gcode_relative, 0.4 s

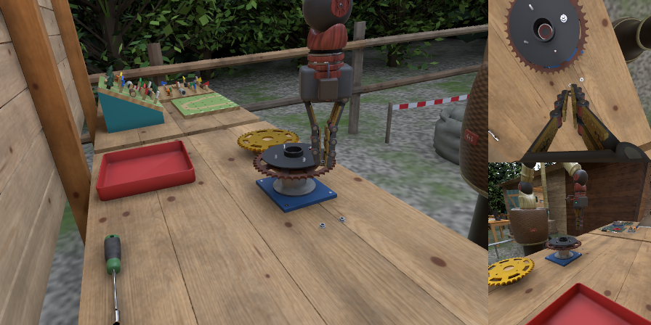R 629 256 161, 1 0 -100, -100 -2 -1, 7. Base. Camera 711 877 435, 12 -90 -41, -99 -9 -8

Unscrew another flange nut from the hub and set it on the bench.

G91 G1 X-18.5 Y54.2 Z-48.9 A0.3 B-0.1 C-15.2 S4.7
